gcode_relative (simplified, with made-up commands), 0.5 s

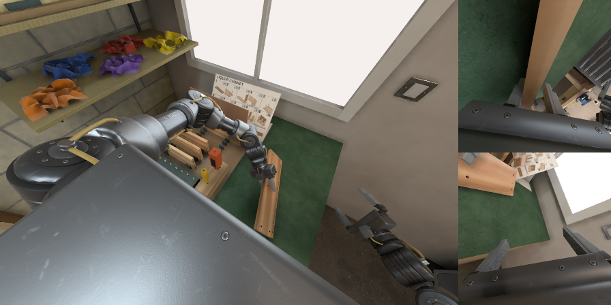R 509 -243 185, 74 57 -35, 47 -6 88, 110. L 445 35 65, -25 -62 -74, 24 -78 57, 36. Base. Head 34 55. Camera 110 40 766, 47 32 -82, 56 -83 0

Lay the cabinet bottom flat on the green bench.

T2 G91 G1 X-13.8 Y45.8 Z-25.1 A6.6 B2.2 C0.2 S53.8
